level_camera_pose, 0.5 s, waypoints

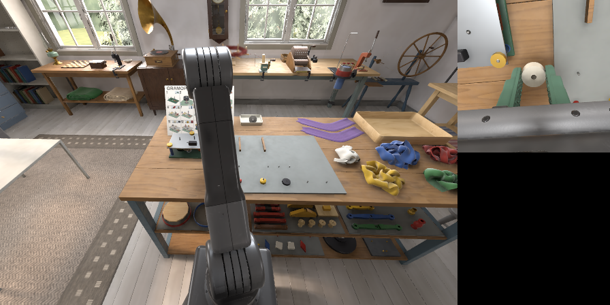R -51 518 737, 0 100 0, 100 0 -3, 29. Base. Head 3 41. Camera 679, 0 66 75, 100 0 0
R487629434500600500600500497029 B500500500 E500500

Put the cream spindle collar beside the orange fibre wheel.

R452629450500600500600500497000 E499500
